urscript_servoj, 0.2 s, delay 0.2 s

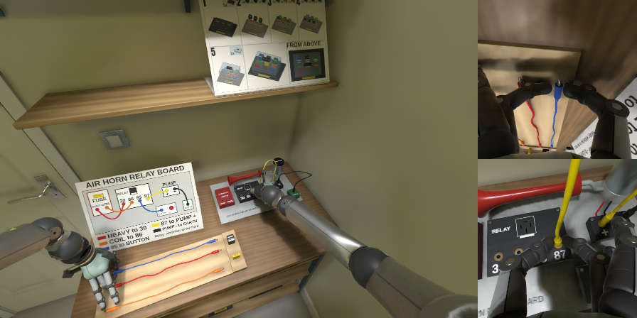R joints 30 24 -42 69 -4 -41 138, 754 -233 60, 74 -4 -67, -1 -100 5, 8, tips 0 -13 143, 23 79 145, 0 13 147, -23 77 145. L joints 64 57 -98 78 -54 4 -62, 490 376 11, -1 -22 -98, 99 15 -5, 13, tips 0 16 129, 23 -100 131, 0 -14 131, -23 -102 129. Torso joints 905. Base. Camera 139 -14 791, 75 -14 -64, -18 -98 0
servoj([0.5304, 0.4238, -0.7363, 1.2000, -0.0712, -0.7154, 2.4101]) # right
rq_move(238) # right
set_thumb([0.000, -0.013, 0.143]) # right
set_index([0.023, 0.079, 0.145]) # right
set_middle([0.000, 0.013, 0.147]) # right
set_ring([-0.023, 0.077, 0.145]) # right
servoj([1.1091, 0.9898, -1.7023, 1.3605, -0.9455, 0.0711, -1.0740]) # left
rq_move(228) # left
set_thumb([0.000, 0.016, 0.129]) # left
set_index([0.023, -0.100, 0.131]) # left
set_middle([0.000, -0.014, 0.131]) # left
set_ring([-0.023, -0.102, 0.129]) # left
set_torso([0.905])
set_base([0.000, 0.000, 0.0000])

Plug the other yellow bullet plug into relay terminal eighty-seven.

servoj([0.4428, 0.5087, -0.7191, 1.4253, -0.0770, -0.8240, 2.4448]) # right
rq_move(210) # right
set_thumb([0.000, -0.021, 0.145]) # right
set_index([0.023, 0.092, 0.137]) # right
set_middle([0.000, 0.020, 0.146]) # right
set_ring([-0.023, 0.091, 0.137]) # right
servoj([1.1073, 0.9892, -1.7032, 1.3587, -0.9449, 0.0727, -1.0746]) # left
rq_move(251) # left
set_thumb([0.000, 0.013, 0.129]) # left
set_index([0.023, -0.103, 0.129]) # left
set_middle([0.000, -0.007, 0.131]) # left
set_base([0.000, 0.000, 0.0004])
